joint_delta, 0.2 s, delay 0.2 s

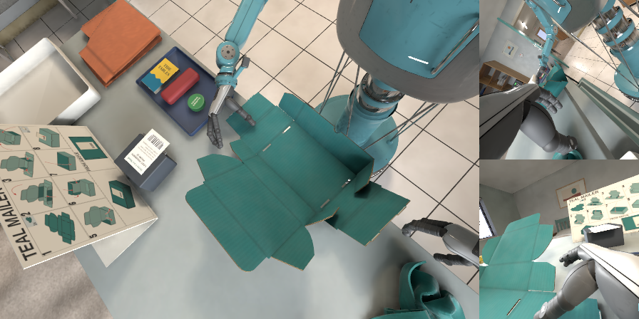R joints 11 38 -23 91 105 -22 -9, 504 -186 831, 18 85 -49, 98 -11 16, 96, tips 15 -12 123, 21 106 124, 4 106 126. L joints 26 71 -36 99 117 -58 -95, 410 317 863, 22 -17 -96, 3 99 -17, 61, tips 15 -9 124, 21 -85 125, 4 -85 125. Torso joints 310. Base. Camera 621 91 1463, -10 -32 -94, -71 69 -15

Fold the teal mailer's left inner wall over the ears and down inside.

R499452488468495508456500t500501500i501499501m500499500 L501498500497500499499499t500499500i500500500m500500500 B500500500
